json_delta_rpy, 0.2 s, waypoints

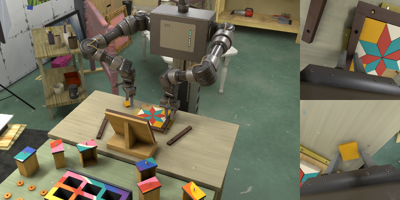R 294 -247 844, -1 0 -100, -64 -76 0, 62. L 364 54 859, 0 0 -100, 1 -100 0, 22. Base. Camera 1756 539 1948, -77 -33 -55, -40 91 1

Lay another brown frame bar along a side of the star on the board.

{"right": {"position": {"x": 0.1, "y": -0.1, "z": -0.2}, "rotation": {"roll": 0.2, "pitch": -0.4, "yaw": 0.0}, "grip": 0.43}, "left": {"position": {"x": 0.1, "y": 0.0, "z": 0.1}, "rotation": {"roll": 0.0, "pitch": 0.0, "yaw": -0.5}, "grip": 0.33}}
